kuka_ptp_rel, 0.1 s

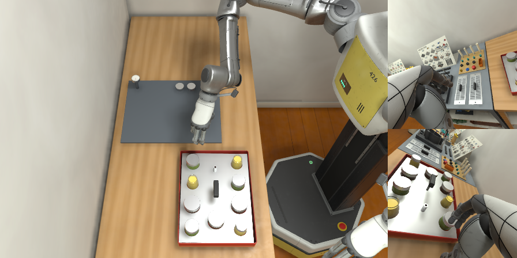R joints 74 59 -96 118 46 -33 46, 597 -109 129, 0 0 -100, 63 78 0, 57, tips 13 15 134, 26 87 135, 6 88 135, -11 43 71. L joints 66 131 -65 133 -91 51 -133, 384 449 362, 0 0 -100, -95 -30 0, 104, tips 9 10 133, 25 -112 135, 6 -113 135, -11 -113 131. Torso joints 794. Base. Camera 809 595 1268, -13 -54 -83, -97 24 0

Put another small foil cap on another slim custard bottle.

R: PTP_REL {A1 -0.42, A2 2.71, A3 -0.77, A4 0.13, A5 1.05, A6 1.96, A7 -2.29}
R: GRIP(56.7)
L: PTP_REL {A1 -0.09, A2 -0.04, A3 -0.18, A4 0.13, A5 -0.31, A6 -0.21, A7 0.23}
SET_torso({t1 1.7})
